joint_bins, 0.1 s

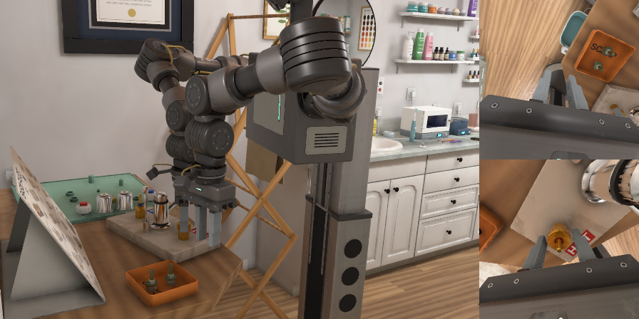R joints 101 -16 -119 100 -57 5 38, 388 66 75, 0 0 -100, -23 -97 0, 46. L joints 118 53 -128 128 -68 4 6, 408 359 161, 0 0 -100, 43 -90 0, 28. Torso joints 785. Base. Camera 663 1221 550, -34 -91 -24, -94 34 3

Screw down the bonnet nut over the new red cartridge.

129 127 127 128 130 129 90 106 128 128 128 128 128 128 128 66 128 128 128 128
